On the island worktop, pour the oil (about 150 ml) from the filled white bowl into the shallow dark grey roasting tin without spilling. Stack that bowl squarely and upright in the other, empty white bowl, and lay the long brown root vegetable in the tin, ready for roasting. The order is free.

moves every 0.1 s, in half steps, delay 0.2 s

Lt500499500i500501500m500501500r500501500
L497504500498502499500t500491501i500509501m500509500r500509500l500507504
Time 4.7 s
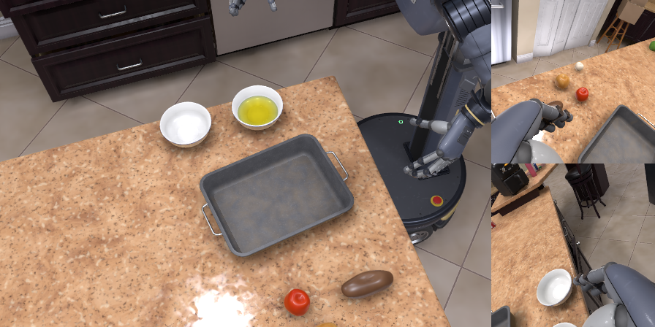C558 R486809564496553416405523519096t515488623i521606624m504606625r487607622l472604602e523812672 L576803446427561530518474595096t515512623i521394624m504394625r487393622l472396602e656835474

L490510500496506499500t500489501i500513501m500512500r500512500l500509505
L477524502493512499500t500485501i500514501m500512500r500512500l501509504
L465538502487518497500t500487500i500512500m500512500r500512500l501510504
L451552506481524495500t500488500i500511500m500512500r500512500l500508503
L439564511478530495500t500487500i500510500m500512500r500512500l500513502
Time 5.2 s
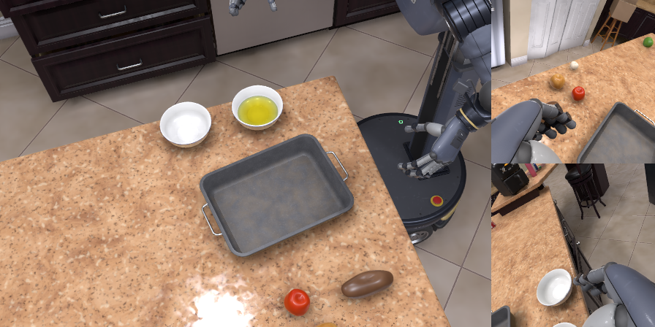C558 R486809564496553416405523519096t515488623i521606624m504606625r487607622l472604602e523812672 L573806446429563532522477595079t515501624i521407626m504405625r487405622l472404607e656836475

L433570518475534495500t500488500i500512500m500512500r500512500l500513500
L434570523473536495500t500490500i500512500m500512500r500512500l500510499
L435570532470536499500t500491500i500512500m500512500r500512500l500509499
L434568539472534500500t500492500i500506500m500505500r500505500l500505500
L436564546470534501500t500497500i500504500m500505500r500505500l500506500
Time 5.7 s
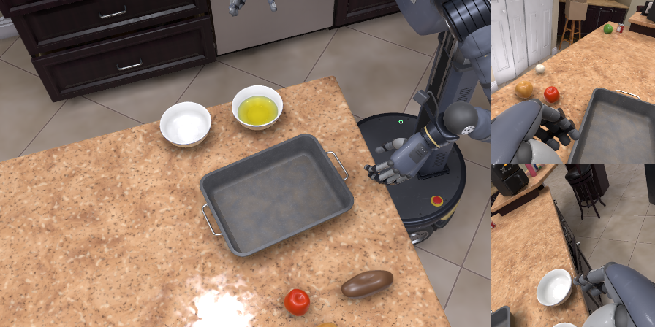C558 R486809564496554416405523519096t515488623i521606624m504606625r487607622l472604602e523812672 L556825451444575536551497586039t515481624i521427626m504426625r488425622l472423609e655839478

L437560551467536502500t500497500
L437558557469536503500t500497499i500503499
L438554563468534504500t501491498i500505499m500503499
L438550568466534506500t500499500i500499500m500501500
L442546574468536507500
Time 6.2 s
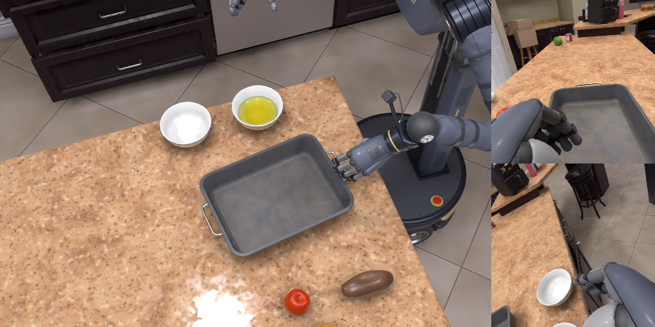C558 R486809564496554416405523519096t515488623i521606624m504606625r487607622l472604602e523812672 L539843464455584531576519562025t515473624i521434625m504433625r488432622l472430609e652842479

L443538578467536509500m500499500
L446534580467534512500i500499500m500499500
L450528586467532514500
L453524591467532514500
L456518594466532516500
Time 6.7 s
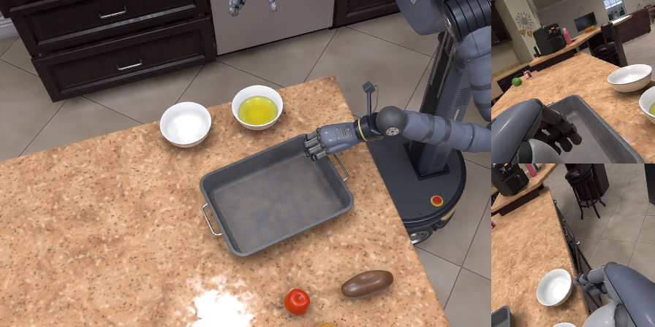C558 R486809564496554416405523519096t515488623i521606624m504606625r487607622l472604602e523812672 L523854485456588518588540525025t515473624i521433625m504433625r488432622l472430609e644845478

L459512593468532517500
L463506594469532519500
L468502595469530521500
L474498588472526521500
L483496574478520518500
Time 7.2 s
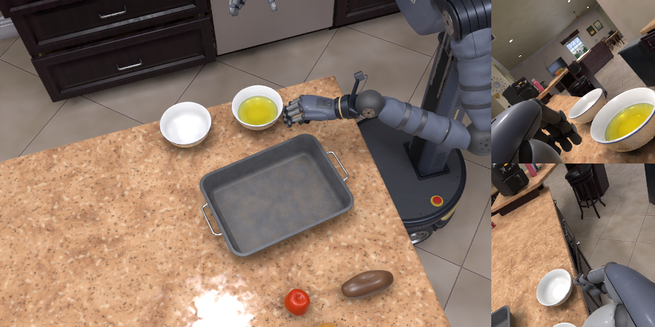C558 R486809564496554416405523519096t515488623i521606624m504606625r487607622l472604602e523812672 L513858507447584506584553487025t515473624i521433625m504433625r488432622l472430609e633851481

L489496554484514513500
L493496533491510508500
L496498517496506505500
hold
hold
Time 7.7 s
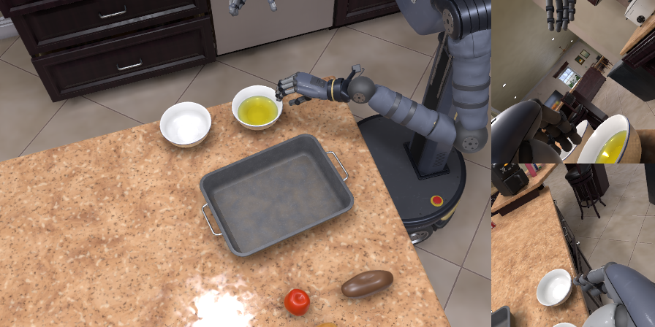C558 R486809564496553416405523519096t515488623i521606624m504606625r487607622l472604602e523812672 L507857525435576501571560462025t515473624i521433625m504433625r488432622l472430609e627855486

hold
L497510500
L496522502
L492536504
L489546507
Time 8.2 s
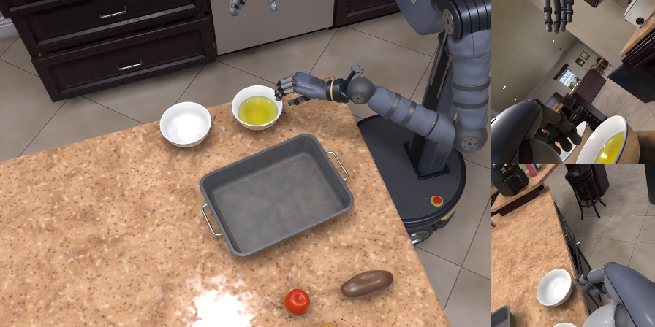C558 R486809564496553416405523519096t515488623i521606624m504606625r487607622l472604602e523812672 L507858526435576501570560462025t515473624i521433625m504433625r488432622l472430609e626855486

L491544505
L490536502
L492532501
L494528501t500496500i500504500m500504500r500504500l500504500
L494524501t500495500i500505500m500505500r500505500l500505500
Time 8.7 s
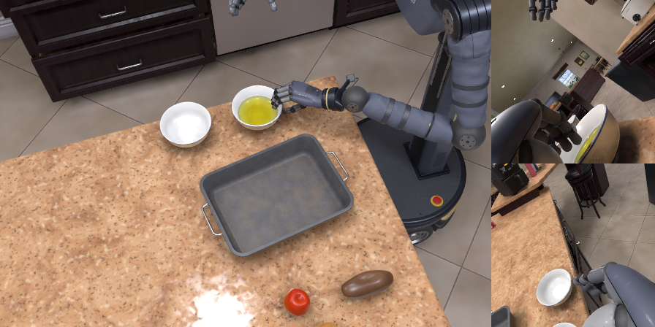C558 R486809564496553416405523519096t515488623i521606624m504606625r487607622l472604602e523812672 L504869527435576501570560462025t515473624i521433625m504433625r488432622l472430609e626857489

L496520502i500505500m500505500r500505500l500505500
L497510500t500496500i500505500m500505500r500505500l500505500
Lt500496500i500505500m500505500r500505500l500505500
Lt500496500i500505500m500505500r500505500l500505500
Lt500496500i500505500m500505500r500505500l500505500
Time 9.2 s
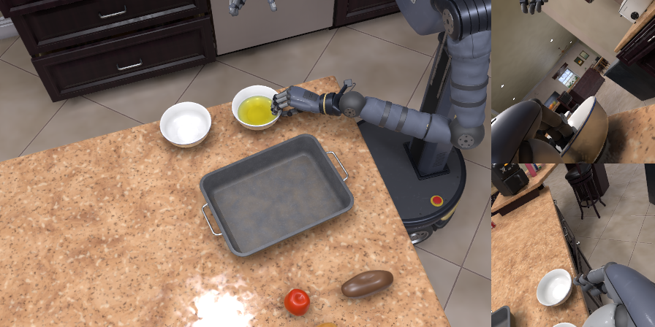C558 R486809564496553416405523519096t515488623i521606624m504606625r487607622l472604602e523812672 L503874527435576501570560462013t515468624i521439625m504439625r488439622l472437609e626857491

Lt500496500i500501500m500505500r500505500l500505500
Lt500496500i500499500m500505500r500505500l500505500
Lt500495500m500505500r500505500l501505500
Lt500495498i500505498m500501499r500502499l501504500
Lt501484493i499511496m500504497r501504498
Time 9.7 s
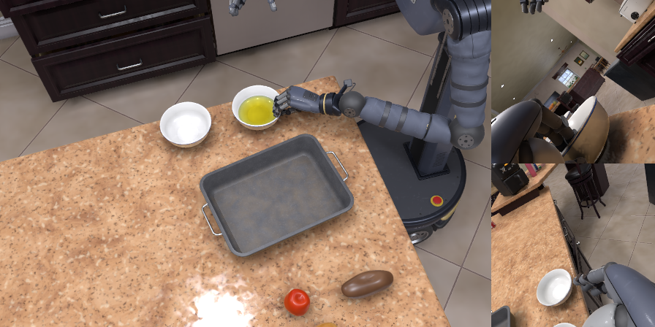C558 R486809564496553416405523519096t515488623i521606624m504606625r487607622l472604602e523812672 L503874527435576501570560462004t515463625i521442626m504446626r487445622l472444609e626857490

Lt503473487i499516494m501507495r501506497
Lt503470485i499516494m501508496r501505498l500501500
hold
L500498500l500502499
L500492500t503472486
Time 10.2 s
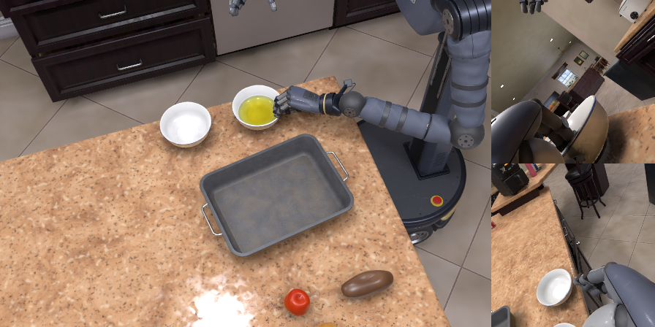C558 R486809564496553416405523519096t515488623i521606624m504606625r487607622l472604602e523812672 L503874527435576501570560462000t516460624i521445625m505447625r488447622l473448609e626857490

L501482498
L502466494502496501500
L504450493
L504436493500494503500r501507497
L505428488500492503500
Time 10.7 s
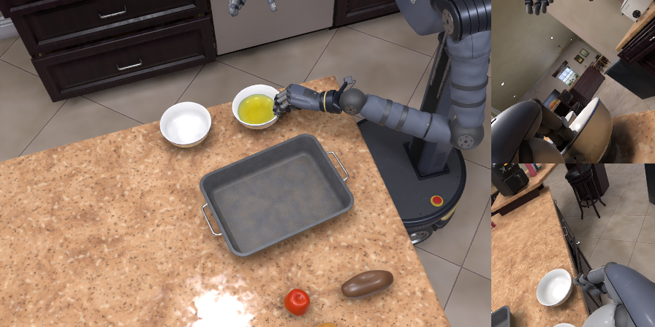C558 R485809564496554416405523519096t515488623i521606624m504606625r487607622l472604602e523813672 L503870526436577500571560463000t516460624i521445625m505447625r488446622l473449608e626857490

L508428478500488503500
L511434465500486503500
L515448447499480502500
L516462433499474502500
L518480422500472503500
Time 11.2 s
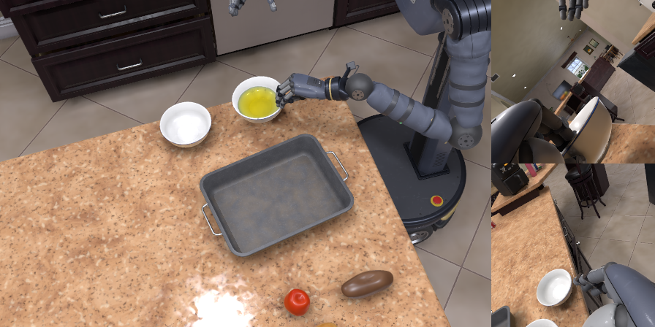C558 R485809564496553416405523519096t515488623i521606624m504606625r487607622l472604602e523812672 L505852519436576494574560471000t516460624i521445625m505447625r488446622l473450608e625857491

L519494414500470503500
L519502412499468502500
L519502412499468502500
L519502414499470502500
L517502423499474502500
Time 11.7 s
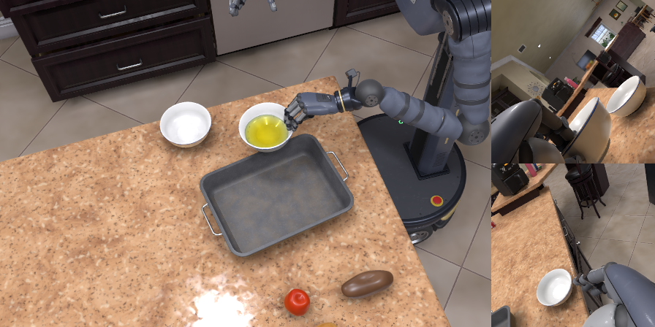C558 R485809564496553416405523519096t515488623i521606624m504606625r487607622l472604602e523812672 L510849496440577476580560492000t516460624i521445625m505448625r488446622l473450608e630858494

L514502436499478502500
L512502451499482502500
L508500468499488502500
L505498481499492502500
L502496491
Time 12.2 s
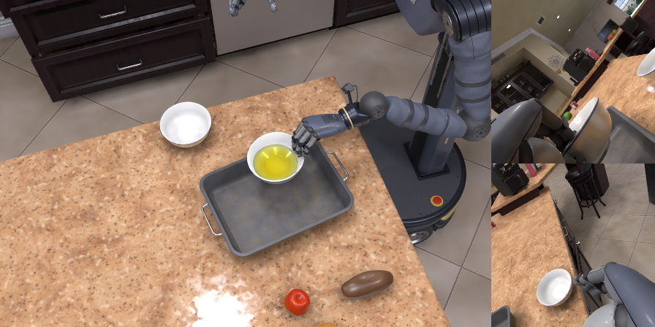C558 R485809564496554416405523519096t515488623i521606624m504606625r487607622l472604602e523812672 L514851477447577464580560509000t516460624i521445625m505448625r488447622l473450608e633859498

L501496498497498503500
Lt502472486i499514494r501507496
hold
hold
hold
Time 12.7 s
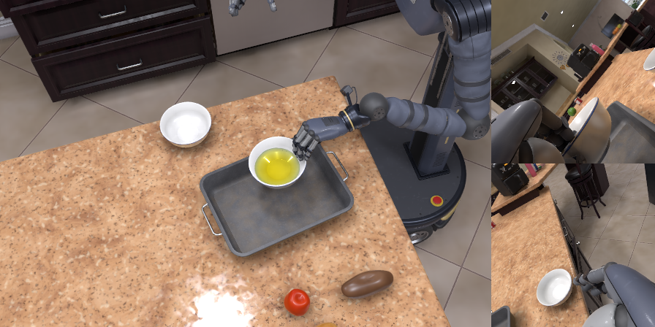C558 R485809564496554416405523519096t515488623i521606624m504606625r487607622l472604602e523812672 L514851475448576462579560511000t516460624i521445625m505448625r488447622l473450608e632860500

hold
hold
L502496501
hold
hold
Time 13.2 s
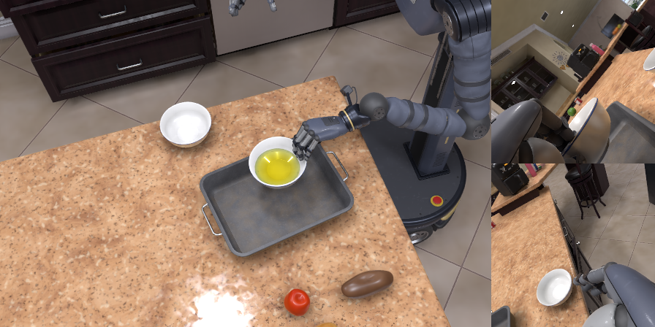C558 R485809564496554416405523519096t515488623i521606624m504606625r487607622l472604602e523812672 L514851475447576462579560511000t516460624i521445625m505448625r488447622l473450608e632860500

L502496501503500503500
L502494501507500504500
L503494503513500503500
L503494503520500504500
L505494504527498505500
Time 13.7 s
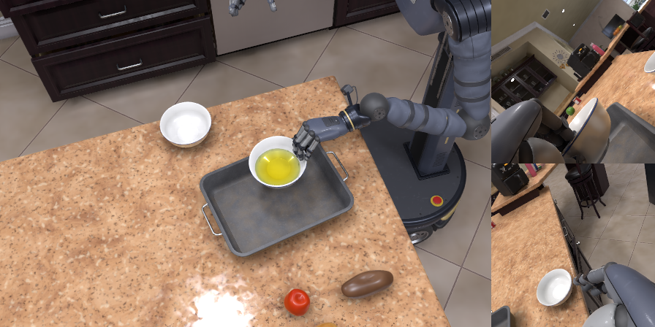C558 R485809564496554416405523519096t515488623i521606624m504606625r487607622l472604602e523812672 L514850475447578466579560514000t516460624i521445625m505448625r488447621l473450608e632860500

L505494504532498506500
L503494503533498504500
L503492500532498503500t501472486r500505497
L503492497532500503500
L502492494529500503500
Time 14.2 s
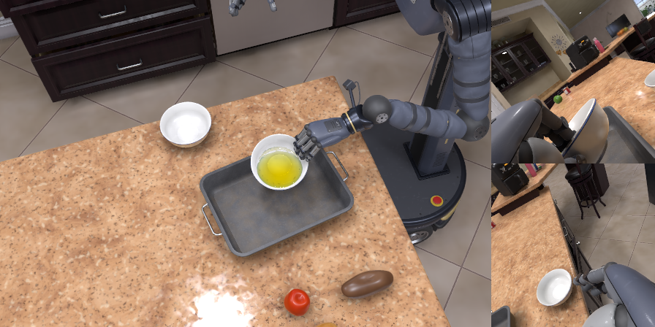C558 R485809564496553416405523519096t515488623i521606624m504606625r487607622l472604602e523812672 L515850477446583488577555532000t516460624i520444625m505448625r488448621l473450608e631860499

L504490493529500503500
L502490491528500500500
L500490490528500500500r501503499
L501490493528500500500
L502490491527500502500
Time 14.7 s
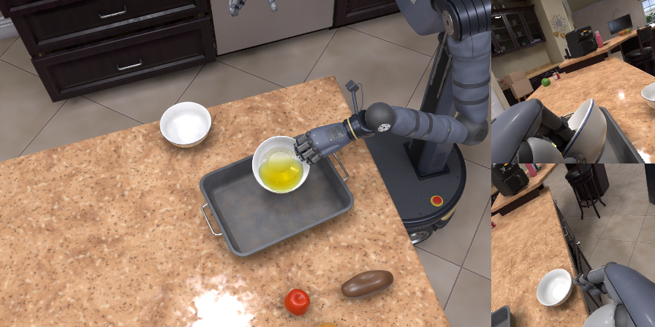C558 R486809564496553416405523519096t515488623i521606624m504606625r487607622l472604602e523812672 L515848476445583512577544546000t516460623i520444625m505448625r488449620l472450608e630858494

L500490490526500500500
L500490490528500500500e485498493
L502492491528500500500
L501492493528500500500
L501492493528500500500t500473487r500502499l502500500
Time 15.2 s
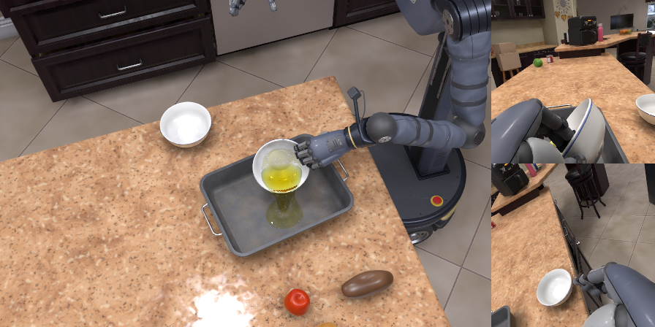C558 R486809564496554416405523519096t515488623i521606624m504606625r487607622l472604602e523812672 L515846474446577535577529557000t516460623i520444625m505448625r488449620l472450608e627857491

L500492490528500500500
L500494490528500500500
L502494491528500500500
L502492491528500500500i500516493r500501500l500499500
L501492493528500500500
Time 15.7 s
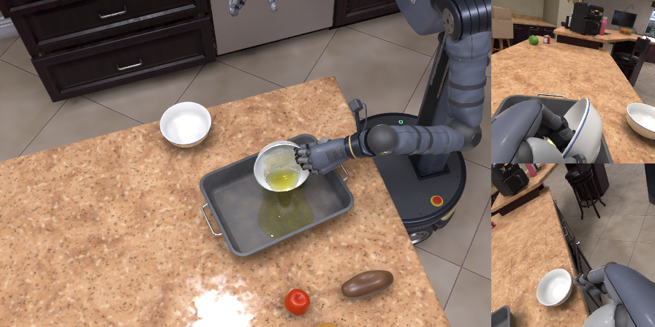C558 R486809564496554416405523519096t515488623i521606624m504606625r487607622l472604602e523812672 L515844473447566553578513562000t516459623i520444625m505449624r488450620l474450608e624857489

L501494493528500500500
L501494493528500500500
L499496492528500500500
L499494492528500500500
L501494493528500500500
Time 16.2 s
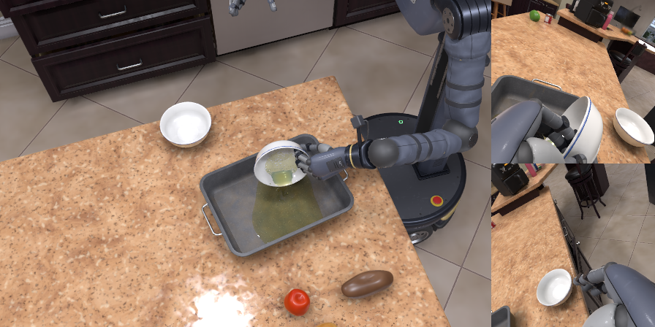C558 R485809564496554416405523519096t515488623i521606624m504606625r487607622l472604602e523812672 L515842471447548570578493563000t517459623i522444625m505449624r488450620l474449608e621857488

L501496496526500500500
L501496496521500499500
L501496496516500500500
L500496497512500502500
hold
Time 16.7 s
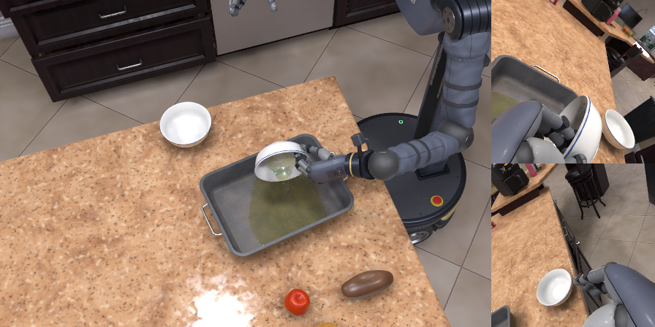C558 R485809564496554416405523519096t515488623i521606624m504606625r487607622l472604602e523812672 L515840469448530580577478559000t517459623i522444625m505449624r488450620l474449608e618857488

hold
hold
hold
hold
hold
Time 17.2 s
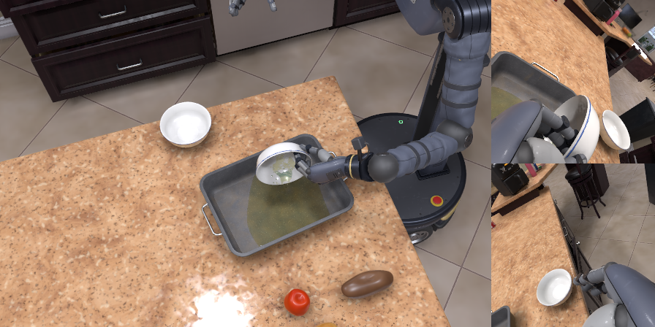C558 R485809564496554416405523519096t515488623i521606624m504606625r487607622l472604602e523812672 L515840469447527581577476559000t517459623i522444625m505449624r488450620l474449608e618857488

hold
hold
hold
Lt498474487m499505498r500500501l499500500
hold
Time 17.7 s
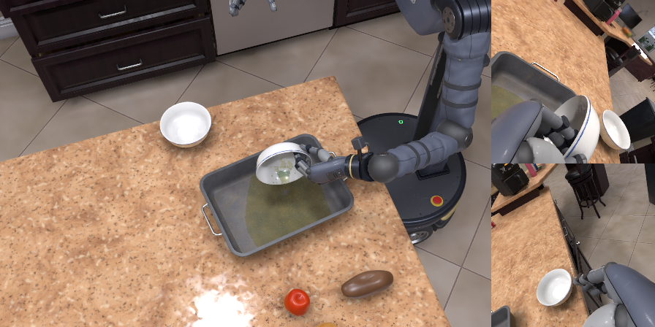C558 R485809564496554416405523519096t515488623i521606624m504606625r487607622l472604602e523812672 L515840469447527581577476559000t517459623i522444625m505449624r488450620l474449608e618857488

hold
Lm501504498r500503499l500501500
hold
hold
hold
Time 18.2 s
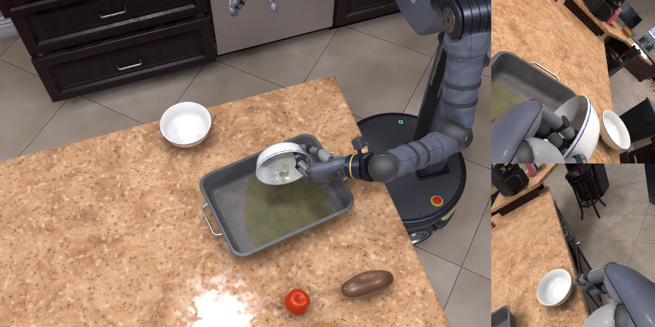C558 R485809564496554416405523519096t515488623i521606624m504606625r487607622l472604602e523812672 L515840469447527581577476559000t517459623i522444625m504449624r488450621l473449608e618857488

hold
hold
hold
hold
hold
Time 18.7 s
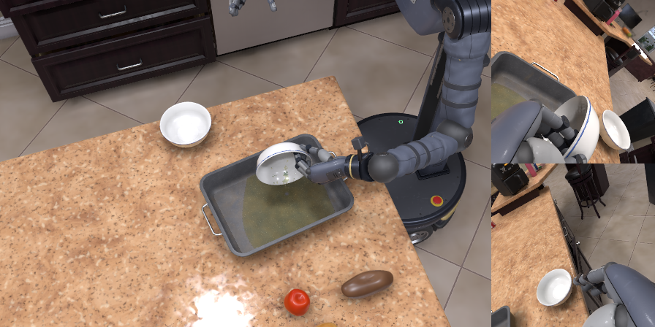C558 R485809564496554416405523519096t515488623i521606624m504606625r487607622l472604602e523812672 L515840469447527581577476559000t517459623i522444625m504449624r488451621l473449608e618857488

Lt497474487r500503499l500501500
hold
hold
hold
hold
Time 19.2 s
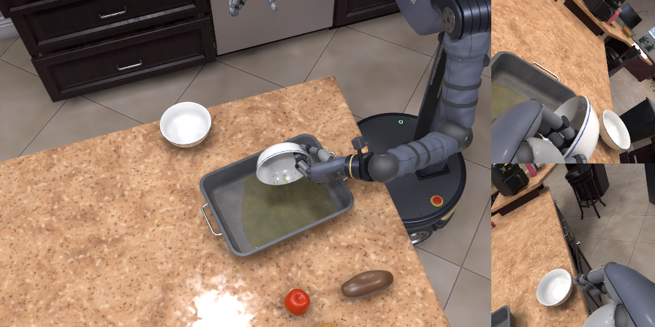C558 R485809564496554416405523519096t515488623i521606624m504606625r487607622l472604602e523812672 L515840469447527581577476559000t517459623i522444625m504449624r487452621l473450608e618857488

hold
hold
Lt496474487i498517493m500503499l500501500
hold
hold
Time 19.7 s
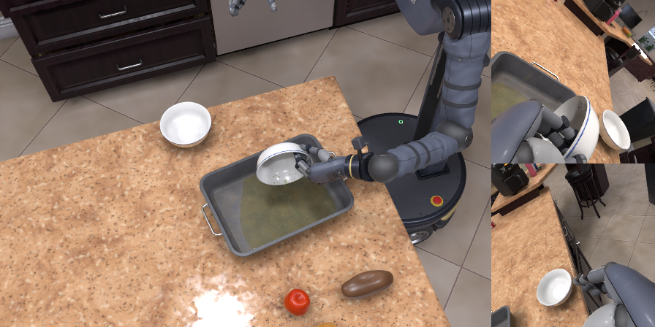C558 R485809564496554416405523519096t515488623i521606624m504606625r487607622l472604602e523812672 L515840469447527581577476559000t517459623i522444625m504449624r487452621l473450608e618857488

hold
hold
hold
hold
hold
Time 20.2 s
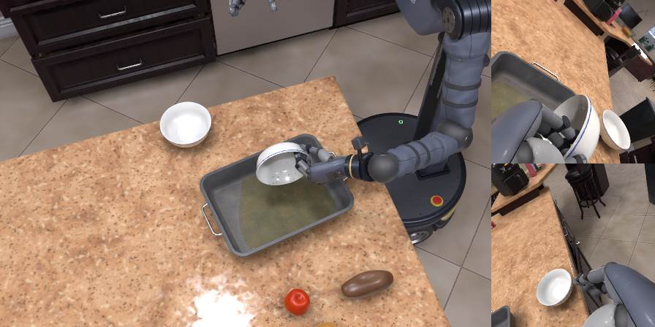C558 R485809564496554416405523519096t515488623i521606624m504606625r487607622l472604602e523812672 L515840469447527581577476559000t517460624i523444625m504449624r487451621l473450609e618857488

hold
Lt495474487m500502499r501503498l500502499
hold
hold
hold
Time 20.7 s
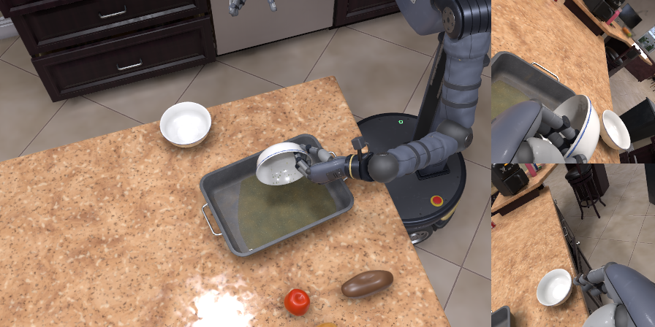C558 R485809564496554416405523519096t515488623i521606624m504606625r487607622l472604602e523812672 L515840469447527581577476559000t517460624i523444625m504449624r487452621l473450608e618857488

hold
hold
hold
L500496503497502500500
L499494504493504502500
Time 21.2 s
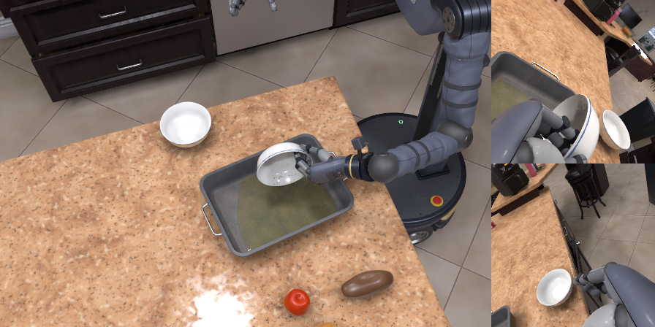C558 R485809564496554416405523519096t515488623i521606624m504606625r487607622l472604602e523812672 L515840469447527581577476559000t517460624i523444625m504449624r488452621l474451608e618857488

L496492507488506505500t494474487r501504498
L494490511481508507500
L494486513477510509500e490498497
L492482516473510511500
L491482521470512511500
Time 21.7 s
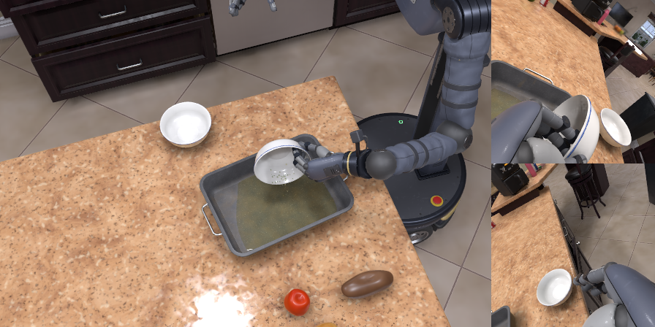C558 R485809564496554416405523519096t515488623i521606624m504606625r487607622l472604602e523812672 L514839471451535580581485557000t517460624i523444625m504449624r488452621l473451608e617856487

L491484521467512512500
L488484521468512510500
L484486523468512510500i496518492m500501500
L478488526467512509500
L472490531468512507500
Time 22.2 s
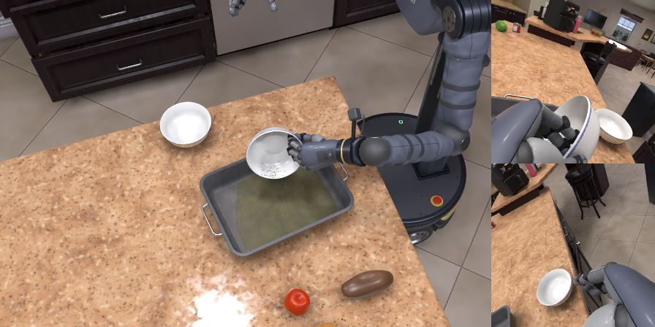C558 R486809564496554416405523519096t515488623i521606624m504606625r487607622l472604602e523812672 L511836476455553572587508548000t517460624i523444625m504449624r488452620l473450608e615855485

L461496538468512504500i503520491m500504498l499498501
L450500544466510503500
L438506553465508502500
L429510558466506500500
L422514563467506499500
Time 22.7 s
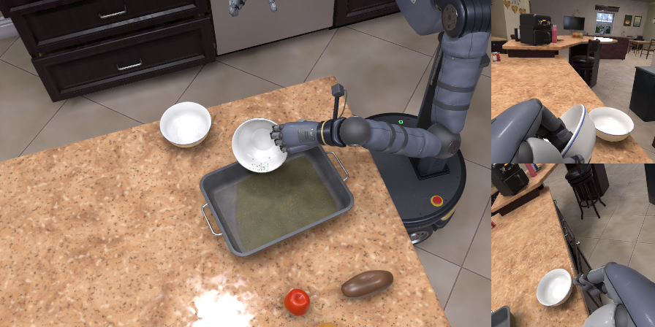C558 R486809564496554416405523519096t515488623i521606624m504606625r487607622l472604602e523812672 L500836486460572557591525532000t514458623i516443625m503448625r488454620l473450609e608852481

L419514563466506498500t497476488i504521491r500501499e420490522
L419514563464506499500
L420516566464506499500
L420516566466506498500
L421516564466506498500
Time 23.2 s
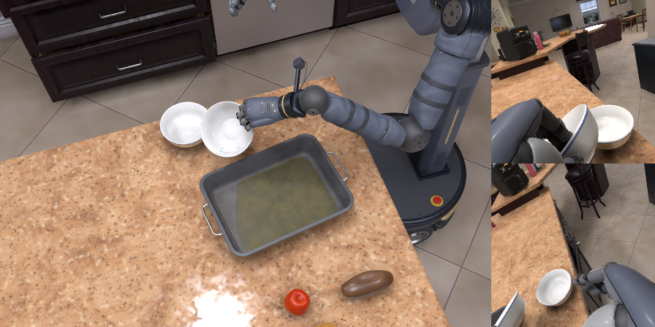C558 R485809564496554416405523519096t515488623i521606624m504606625r487607622l472604602e523813672 L479841502465588533594531517000t513459623i516443625m503448625r488452620l472449609e588849485

L421516564466506498500
L422516563467506499500
L433512556472504500500e439462527
L446510546477504499500e448456506
L465506530484502500500i504521490l499502500e464464499
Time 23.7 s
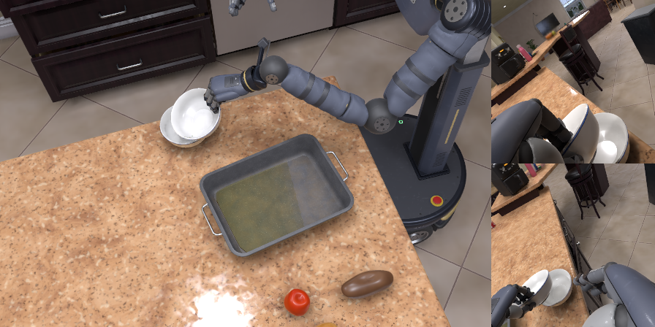C558 R485809564496554416405523519096t515488623i521606624m504606625r487607622l472604602e523812672 L457846518470595505595530501000t513459623i516443625m503448625r488452620l472448609e567842495

L482504516489502501500e479478501
L492502506e490490500
Lt498476489l500500499
hold
hold
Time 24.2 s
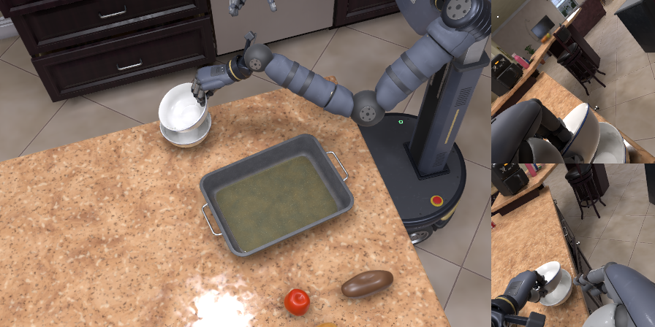C558 R485809564496554416405523519096t515488623i521606624m504606625r487607622l472604602e523813672 L450848523471595495596529496000t513459623i516443625m503448625r488451620l471449610e558834496

L500510500499498504500r501502499l500502499
L502522501499498507500
L502538504498498512500
L500546503497498516500
L502548504499498514500
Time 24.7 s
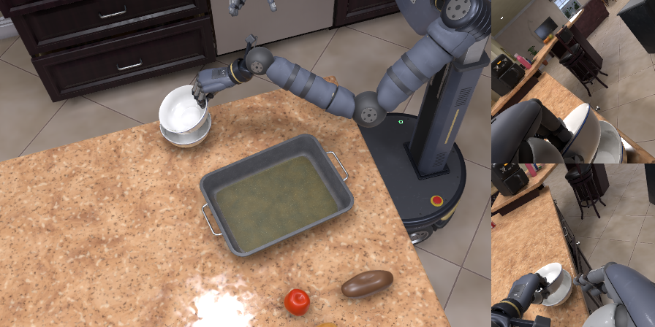C558 R485809564496553416405523519096t515488623i521606624m504606625r487607622l472604602e523813672 L450852523467594494595532497000t513459623i516443625m503448625r488451621l471448609e560836497

L502542504500498513500
L502530501
L502520501499500504500
L502512501
L502510501
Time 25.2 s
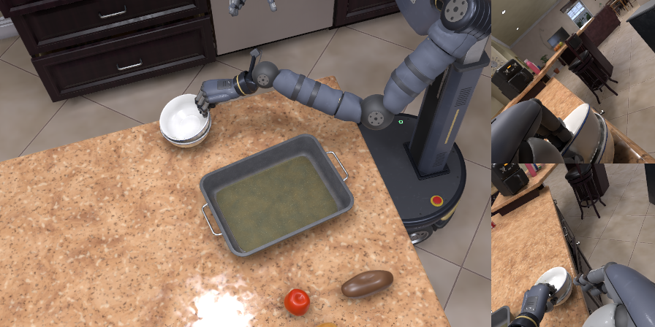C558 R485809564496553416405523519096t515488623i521606624m504606625r487607622l472604602e523813672 L449863524459591493591541498000t513459623i516443625m503448625r488451621l471448609e566843499

Lt498477489r500501499
hold
hold
hold
hold
